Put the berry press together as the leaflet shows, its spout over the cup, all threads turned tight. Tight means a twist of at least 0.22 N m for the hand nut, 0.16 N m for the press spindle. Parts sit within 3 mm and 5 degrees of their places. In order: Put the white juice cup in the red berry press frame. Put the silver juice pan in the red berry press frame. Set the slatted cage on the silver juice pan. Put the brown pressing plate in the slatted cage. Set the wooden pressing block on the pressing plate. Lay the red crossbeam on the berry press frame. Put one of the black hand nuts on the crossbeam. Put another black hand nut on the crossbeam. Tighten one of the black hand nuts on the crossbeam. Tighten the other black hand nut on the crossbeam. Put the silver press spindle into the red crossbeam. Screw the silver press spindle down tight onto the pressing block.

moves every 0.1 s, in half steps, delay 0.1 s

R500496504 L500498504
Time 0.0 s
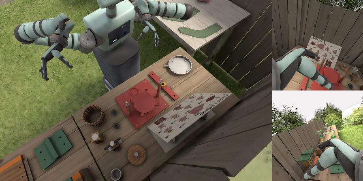C564 R416621328546535418413498450081t513490603i518589604m503590605e350633394 L504660398462551423408489537081t513510603i518411604m503411605e565659458

B504497496
B514488488
B525477478
B533471471
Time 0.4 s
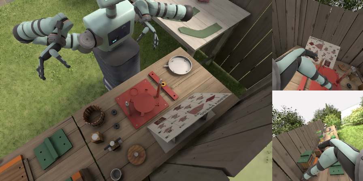C564 R413619326544535417412498453081t513490603i518589604m503590605e349633392 L503659394460551423409489540081t513510603i518411604m503411605e565659452

L494500481 B533471471
B528475476
B516485486
hold
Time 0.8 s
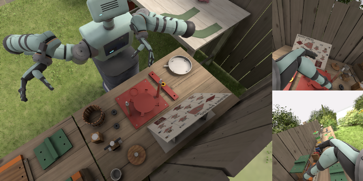C564 R399622304537536415408499460081t513490603i518589604m503590605e342633381 L494661365454552428412488547081t513510603i518411604m503411605e562658421

hold
hold
hold
R498508480
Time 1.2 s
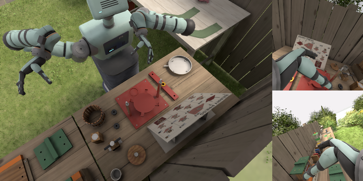C564 R400619311537535414408498460081t513490603i518589604m503590605e342633382 L495659371454551427412489547081t513510603i518411604m503411605e562658422

hold
hold
hold
hold
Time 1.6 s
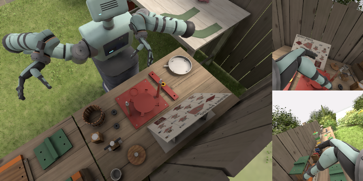C564 R399621308537535414408498460081t513490603i518589604m503590605e342633381 L494660369454551427412489547081t513510603i518411604m503411605e561659421

hold
hold
R504502498502498498500
R508504499505494493500e501502494
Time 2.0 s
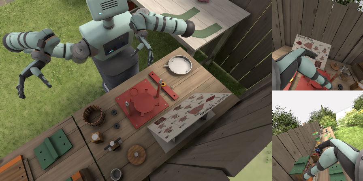C564 R400621308538536415409499459081t513490603i518589604m503590605e342633381 L495660369454551427412489547081t513510603i518411604m503411605e561659421

R516508500507490491500e501502494
R524512497511486487500e501504488
R532518494514482480500e500506482
R540520495517478476500e500508480
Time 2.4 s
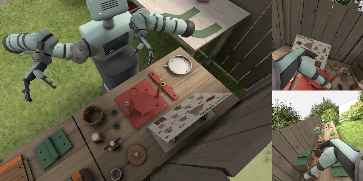C564 R405624306550538422414512451081t513490603i518589604m503590605e341634379 L495660369454551427412489547081t513510603i518411604m503411605e561659421

R550522498523474469500e502508480
R559522501526472463500e501512476
R565518508527470457500e501514474
R574510515532468448500e501514472
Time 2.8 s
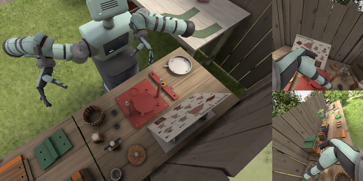C564 R417629306571535439430540441081t513490603i518589604m503590605e342635375 L494660369454551427412489547081t513510603i518411604m503411605e561659421

R579500521537466439500e502514470
R582488527542466433500e504516465
R580472531548468426500e506518463
R576454531553470421500e510516463
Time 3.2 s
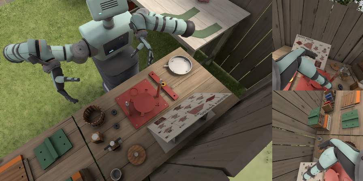C564 R435628312594509466473581447081t513490603i518589604m503590605e342639369 L494660369454551427412489547081t513510603i518411604m503411605e561659421

R568434528560472414500e512516462
R553420522570476411500e511518460
R537406508576480409500e513518460
R521398488584484408500
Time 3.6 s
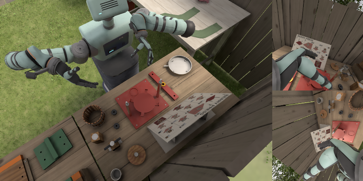C564 R448612317589461476539592493081t513490603i518589604m503590605e344642361 L495660369455551427412489547081t513510603i518411604m503411605e561659421

R504400463594486406500
R489408437604490405500
R476422412614492404500
R469444391626494403500
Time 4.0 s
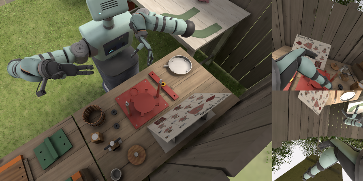C564 R447591304553439441584527548081t513490603i518589604m503590605e348645353 L494660369454551427412489547081t513510603i518411604m503411605e561659421

R470474381631494402500
R477502386630494404500e543512453
R484530397624496409500e543506459
R494548418617502414500e544502463
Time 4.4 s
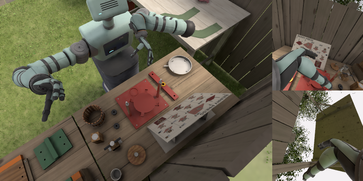C564 R440592274530501404556418516081t513490603i518589604m503590605e358648341 L495660369455551427412489547081t513510603i518411604m503411605e561659421

R502566435611506420500e546502464
R511576454604510427500e548500466
R517580474597516436500e549496470
R521578491588522445500e547494474
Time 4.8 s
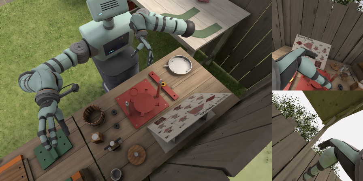C564 R441608264538549422510414450081t513490603i518589604m503590605e365649336 L495660369455551427412489547081t513510603i518411604m503411605e561659421

R523574505579526454500e548494476
R522566516570526466500e546490481
R519558524561526475500e544492483
R516548530552528482500
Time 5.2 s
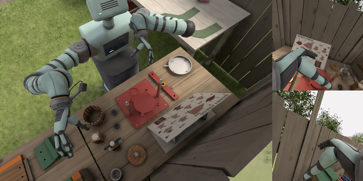C564 R446626265547573451474458413081t513490603i518589604m503590605e374647332 L495660369455551427412489547081t513510603i518411604m503411605e561658422

R512538531545526489500
R510528531536524494500
R509520529528522497500e535490492
R507512525522518499500e531496492
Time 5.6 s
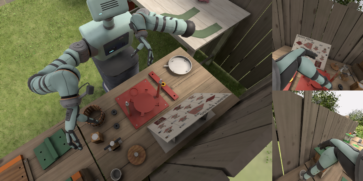C564 R449635272546582466455489412081t513490603i518589604m503590605e381644330 L495660369455551427412489547081t513510603i518411604m503411605e561658421

R505508522516514502500e529496493
R504506518512512503500e524496495
R502502514508508501500e518498496
R501498510504506502500
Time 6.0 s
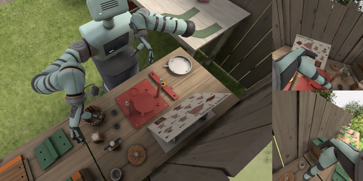C564 R450637276542586472446499416081t513490603i518589604m503590605e386643329 L495660369454551427412489547081t513510603i518411604m503411605e561658422

R501498506
hold
R498496504502500500500
R498496504
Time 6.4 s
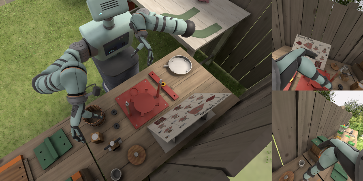C564 R450638277541587472444500417081t513490603i518589604m503590605e387643328 L495660369454551427412489547081t513510603i518411604m503411605e561658422

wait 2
R500496504
R501494506
R501492506
hold
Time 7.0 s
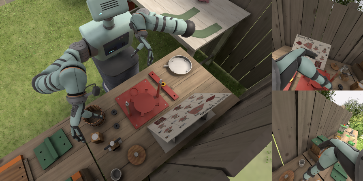C564 R450637277541587473444500417081t513490603i518589604m503590605e387642329 L495660369454551427412489547081t513510603i518411604m503411605e561659422

hold
hold
R499522490t500505501i500495501m500495500
R499550476
R502572462m500495500
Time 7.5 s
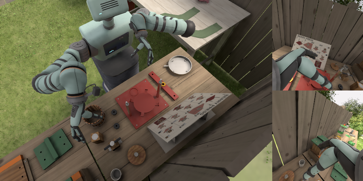C564 R450639276541587473444500417081t513491604i518588605m503589605e387643328 L495660369454551427412489547081t513510603i518411604m503411605e561659422

R501584454t500505501i500497501m500499500
R500590452t500501500i500499500m500499500
R503592453
R503592453
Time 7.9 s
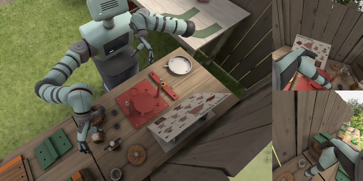C564 R450658266541587473444501417075t513496605i518583606m503585605e384653326 L495660369454551427412489547081t513510603i518411604m503411605e561659422

R503592453i500501500
R503592453
R503592453
R501592456
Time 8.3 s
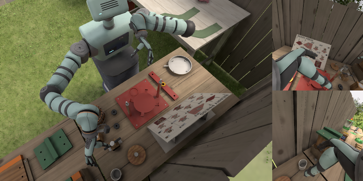C564 R451679254541587473444501417076t513495604i518584605m503584605e385663324 L495660369454551427412489547081t513510603i518411604m503411605e561658422

R501592458
R501592458
R501594460
R502596464
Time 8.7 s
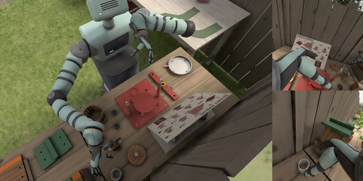C564 R451701244541587473444501417076t513495604i518584606m503584605e388673322 L495660369454551427412489547081t513510603i518411604m503411605e561658422

R502594470
R502578482
R501558494
R500530500
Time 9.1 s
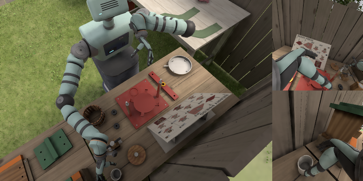C564 R451721237541587473444501417076t513495604i518584606m503584605e393683322 L495660369454551427412489547081t513510603i518411604m503411605e561658422

hold
R500496504
hold
R502498502
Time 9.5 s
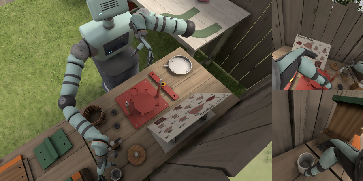C564 R451726236541587473444500417076t513495604i518584606m503584605e394685322 L495660369454551427412489547081t513510603i518411604m503411605e561658422

R512514497
R519532492
R519542490
R517546492
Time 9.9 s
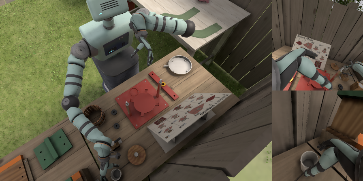C564 R454731234541587473444501417076t513495604i518584606m503584605e398687322 L495660369455551427412489547081t513510603i518411604m503411605e561658422

R514538496
R508524499
R502510502
hold
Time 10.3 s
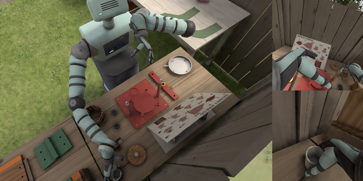C564 R457740233541587473444501417076t513495604i518584606m503584605e405691323 L495660369454551427412489547081t513510603i518411604m503411605e561658422

hold
Rt500503500i500498500m500497500
Rt500506500i500496500m500495500
Ri500496500m500495500
Rt500505500i500496500m500495500
Rt500505500i500496500m500495500
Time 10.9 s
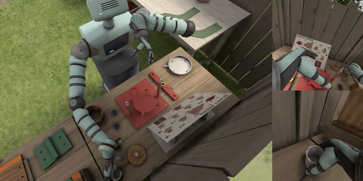C564 R457740233541587473444500417067t513500604i518580606m504580605e405692323 L495660369454551427412489547081t513510603i518411604m503411605e561658422

Rt500506500m500495500
Rt500505500i500496500m500495500
Rt500505500m500495500
Rt500505500i500496500m500495500
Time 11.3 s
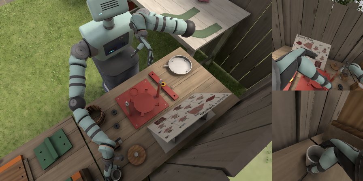C564 R457740233541587473444500417056t513506604i518576606m504574605e405692323 L495660369454551427412489547081t513510603i518411604m503411605e561658422

Ri500497500m500495500
Rt500499500i500496500m500501500
Ri500496500m500501500
Rt500501500i500501500m500499500
Rt500510500i500497500m500496500
Rt501518498i500492499m500494499
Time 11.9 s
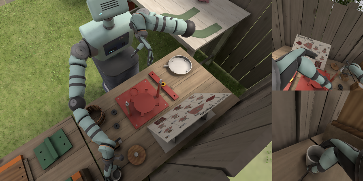C564 R457740233541587473444500417053t513506604i518571606m504572605e405692323 L495660369454551427412489547081t513510603i518411604m503411605e561658422

Rt501522497i500487499m500492499
hold
Rt501521496i499486498m500490498
hold
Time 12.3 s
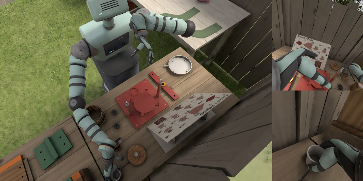C564 R457740233541587473444500417048t513510604i518571605m503571605e405692323 L495660369454551427412489547081t513510603i518411604m503411605e561658422

hold
R500480502e506488497 Lt500495501i500505501m500506500
R500464504e502480496 Lt500489501i500511501m500511500
R501462508 Lt500489501i500512501m500512500
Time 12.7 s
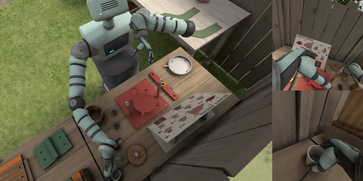C564 R457739233541587473444500417048t513509604i517570605m503570605e405690322 L495660369454551427412489547081t513509604i518412605m503412605e561658421

R503466512498496500500 Lt500488500i500511500m500512500
R511462521500488500500 Lt500489500i500511500m500512500
R516450532500482500500 Lt500489500i500511500m500512500
R521434544500476500500 Lt500488500i500511500m500512500
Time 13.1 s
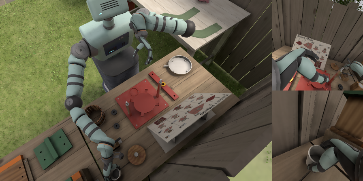C564 R458731235542587474448500415048t513510604i517569605m503570605e401687322 L495660369454551427412489547055t513495605i518428606m503427605e561658422

R526422553500470500500 Lt500489500i500511500m500511500
R531416559500466498500 Lt500491500i500506500m500505500
R533416561502464498500 Lt500497500i500504500m500504500
R532418563502464500500e478462501 Lt500501500i500502500m500501500
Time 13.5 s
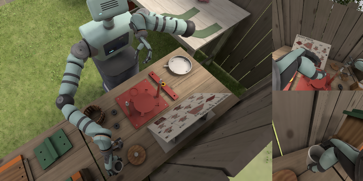C564 R464716245547587483467500406048t513510604i517569605m503570605e392681322 L494660369454551427412489547029t513482605i518440606m504440605e561658422

R532420567500464500500 Lt500494498i500506498m500504499
R533424573500464500500 Lt500498500i500501500m500501500
R533428577502464500500 Li500499500
R534434581502464500500
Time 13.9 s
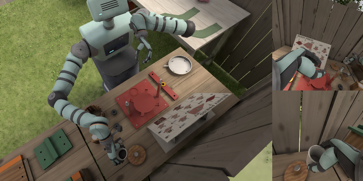C564 R471700260549587496493499400048t513510604i517569605m503570605e386673322 L495660369454551427412489547022t513478604i518445605m504443605e561658421

R532440585502464500500 Lm500499500
R531448591502466500500
R529454593502466498500
R527460595500466498500
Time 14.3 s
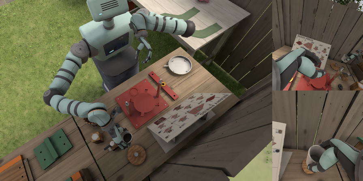C564 R479686281548587511522500402048t513510604i517569605m503570605e383668323 L495660369454551427412489547025t513479605i518442605m504442605e561658421

R528464599500466500500
R528470601502468500500
R526478602502470500500
R522486604502468500500
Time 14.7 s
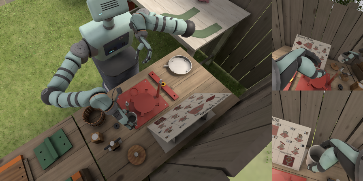C564 R484681300545587521542500409048t513510604i517569605m503570605e383666324 L495660369454551427412489547025t513479605i518442605m504442605e561658421

R520496604502468500500
R516508603502468500500
R512520601502468500500
R505536598502468500500
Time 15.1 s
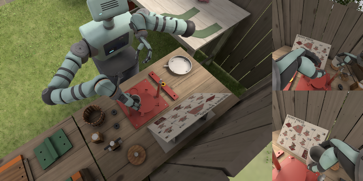C564 R488681322539587531562500421048t513510604i517569605m503570605e385666323 L495660369454551427412489547025t513479605i518442605m504442605e561658421

R501550591502470500500
R493564581502474500500
R488574572502478500500t500521497i500488499m501491499
R483580562500480500500
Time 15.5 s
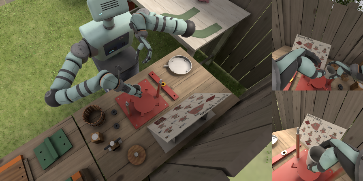C564 R488692342531587539577501437048t513510604i517569605m503570605e385672323 L495660369454551427412489547025t513479605i518442605m504442605e561659421

R482584554500480500500
R482588550502482500500
R482588550502484500500
R483580544500486500500
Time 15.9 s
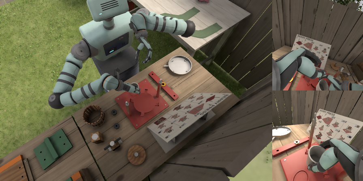C564 R484711354526586543586501449048t512510604i518569605m503570605e382684324 L495660369454551427412489547025t513479605i518442605m504442605e561659421

R486574538500488502500
R491558525500490502500
R494540515
R497520506
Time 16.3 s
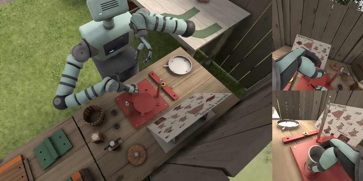C564 R480729362521586546590501457048t512510604i518569605m503570605e380697328 L495660369454551427412489547025t513479605i518442605m504442605e561659421

R498504504
hold
Rt502521496
hold
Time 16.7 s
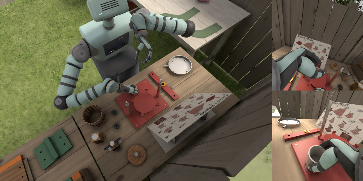C564 R480731363521586546590501457048t512510604i518569605m503570605e380697328 L495660369454551427412489547025t513479605i518442605m504442605e561659421

R500496502
L498496504
R502496500 L499494506
hold
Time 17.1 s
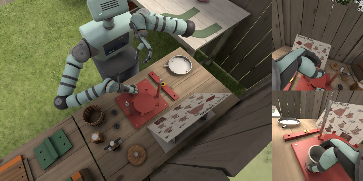C564 R480731363521586546590501457048t512510604i518570605m503571605e380697328 L495660369454551427412489547025t513479605i518442605m504442605e561658421

hold
hold
R500498504494500501500t503521497
R500498504490500501500
R502502504490500501500
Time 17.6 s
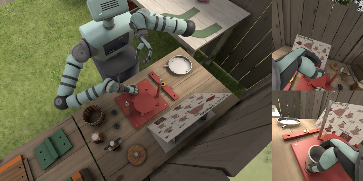C564 R480731363520588544590500457048t513510604i518570605m503570605e381698328 L495659369454551427412489547025t513479605i518442605m504442605e561658422

R502508504492500503500
R500512502494500503500
R498516502
R498518502
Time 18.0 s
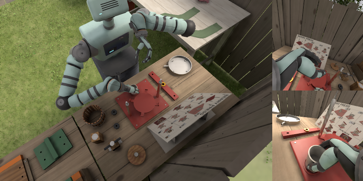C564 R481733363519590540590500457048t514510604i518570605m503570605e382699328 L495659369454551427412489547025t513479605i518442605m504442605e561658422

R500516502
R500508502
hold
hold
